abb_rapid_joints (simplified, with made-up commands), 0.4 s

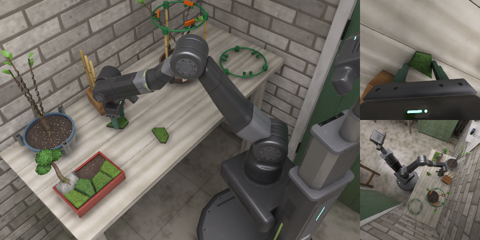R joints -50 48 66 0 66 -1, 494 414 22, 0 -1 -100, -77 64 0, 61. Torso joints 335. Base. Camera -442 607 1062, 59 -30 -75, -47 -88 -2
MoveAbsJ [-49.9,48.2,66.0,-0.1,66.1,-0.6], v10, fine, tool0;
g_MoveTo 61.3;
Set_torso [335.2];
Set_base [0.0,0.0,0.0];

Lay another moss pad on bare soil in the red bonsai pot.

MoveAbsJ [-53.9,45.5,64.7,-0.1,69.7,1.9], v150, fine, tool0;
g_MoveTo 59.4;
